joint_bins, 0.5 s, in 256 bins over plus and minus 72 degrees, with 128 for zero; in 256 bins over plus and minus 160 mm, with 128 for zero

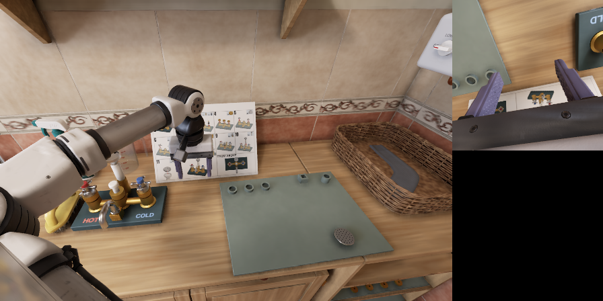R joints -99 109 83 106 70 91 -43, 580 322 1065, 0 1 -100, -56 83 1, 73. Torso joints 668. Base. Head 28 37. Camera 247 41 1473, 70 37 -61, 47 -88 0

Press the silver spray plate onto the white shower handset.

145 130 132 146 128 118 95 168 128 128 128 128 128 128
